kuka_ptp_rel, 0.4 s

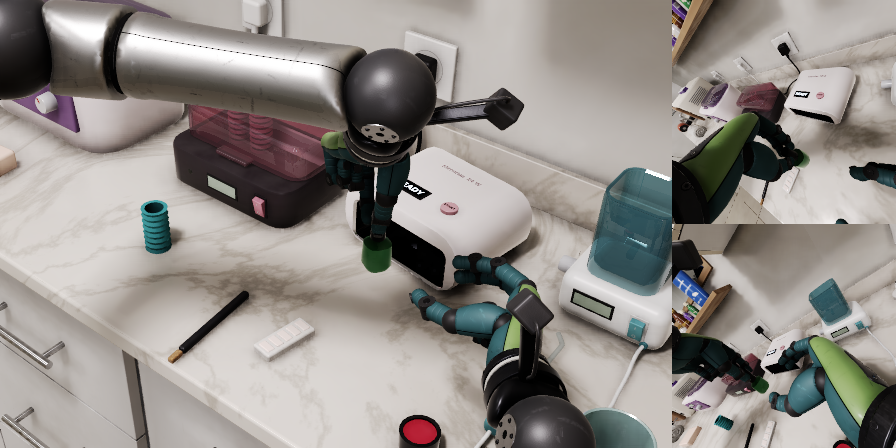R joints 28 29 -41 95 60 -18 62, 603 -12 155, 13 97 -20, 99 -13 1, 45, tips 15 17 124, 24 77 125, 7 78 125, -10 40 66, -21 39 59. L joints 82 18 -87 84 48 -103 108, 623 86 177, 0 0 -100, -69 -72 0, 5, tips 15 -36 124, 25 -57 126, 6 -55 125, -10 -43 56, -22 -42 51. Camera 21 -349 709, 63 51 -59, 64 -77 2

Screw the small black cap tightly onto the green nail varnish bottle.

R: PTP_REL {A1 1.27, A2 9.98, A3 4.91, A4 15.86, A5 -13.32, A6 -25.97, A7 9.51}
R: SET_thumb({thumb_x 0.0, thumb_y -1.7, thumb_z 1.1})
R: SET_index({index_x -0.2, index_y 1.0, index_z 0.1})
R: SET_middle({middle_x 0.0, middle_y 0.3, middle_z 1.1})
L: PTP_REL {A1 -1.01, A2 10.14, A3 -2.91, A4 10.91, A5 -2.83, A6 21.29, A7 -22.12}
L: GRIP(0.0)
